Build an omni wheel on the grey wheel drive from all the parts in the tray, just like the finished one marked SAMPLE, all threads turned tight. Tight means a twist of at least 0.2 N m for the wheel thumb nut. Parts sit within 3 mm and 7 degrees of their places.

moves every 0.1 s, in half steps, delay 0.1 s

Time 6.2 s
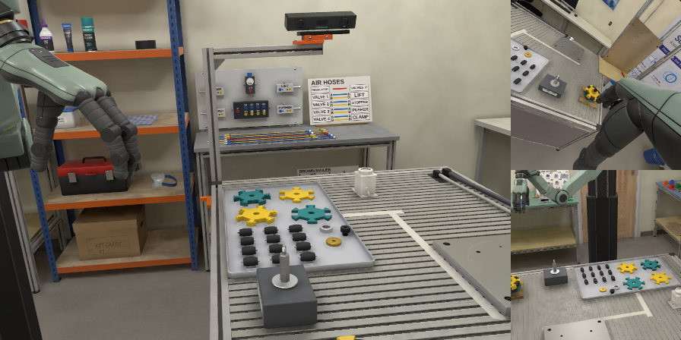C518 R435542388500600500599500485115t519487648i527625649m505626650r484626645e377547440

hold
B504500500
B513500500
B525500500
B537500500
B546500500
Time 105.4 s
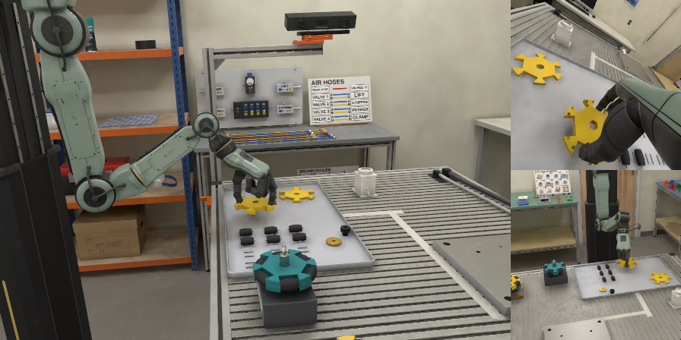C518 R493614532502600505597499476049t519509649i520601650m508553579r486550570e388597513

R512438402500490502500m500501498r500501498
R513456396500490500500
R515470394498490500500
R515476392498490500500
R512480390498490500500
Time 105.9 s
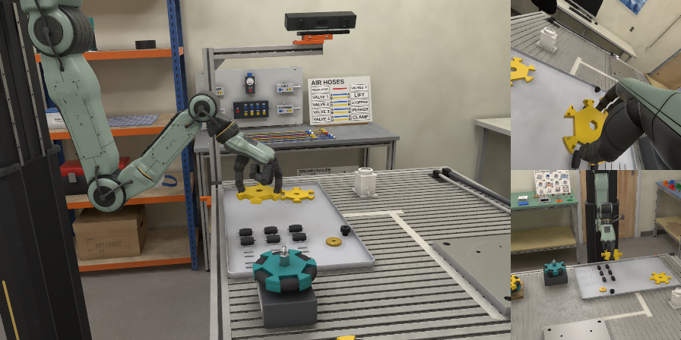C518 R496599510501600506599500484050t519509649i520601650m508553576r486551568e399596510

R514480388498490500500
R516480384500488500500
R515480380500488500500
R513480380498488500500
R516480382498490500500
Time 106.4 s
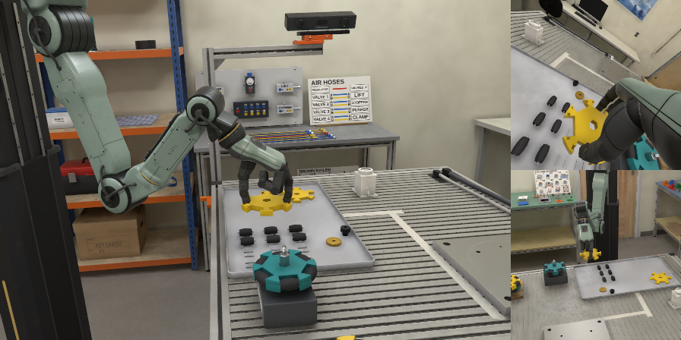C518 R500593475500600506600500497050t519509649i520601650m508554576r486551568e411592497

R516480384498490500500
R514480382498490500500
R514484382498492500500
R514490388498494500500
R512500404498494498500
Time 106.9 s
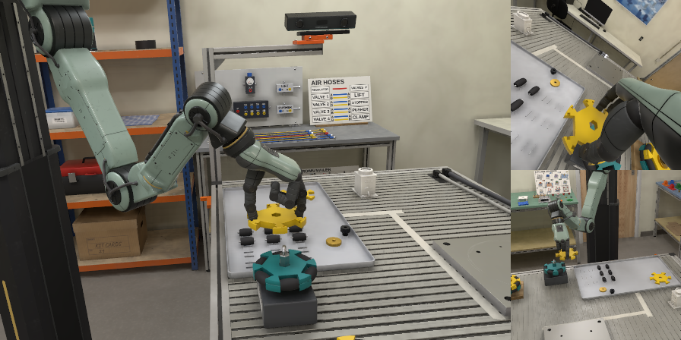C518 R505588442499600506600500507050t519509649i520601650m508554576r486551568e423582476

R507514437
R503524470
R503516492498500500500
hold
hold
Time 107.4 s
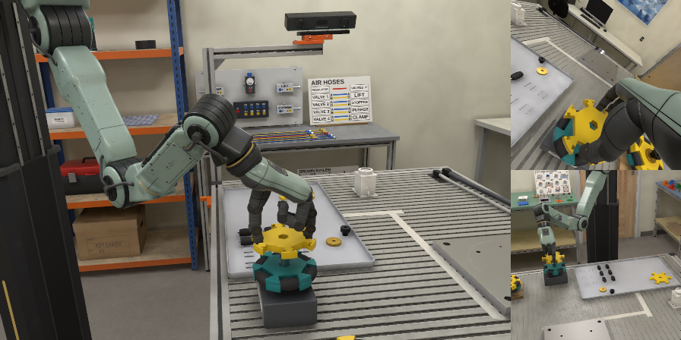C518 R506592426499600505599500511050t519509649i520601650m508554576r486551568e425577468

hold
R500508500502500498500
R500518502502502498500
R500526502
R500530502
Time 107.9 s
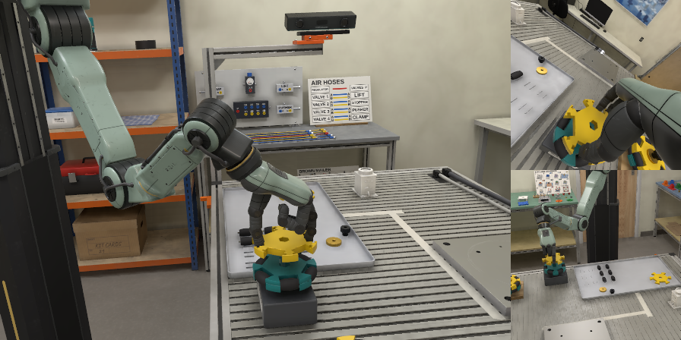C518 R507594426500600506599499510050t519509649i520601650m508554576r486551568e424578468

R500532500
R500528500
R500522500
R500516500
R500510500
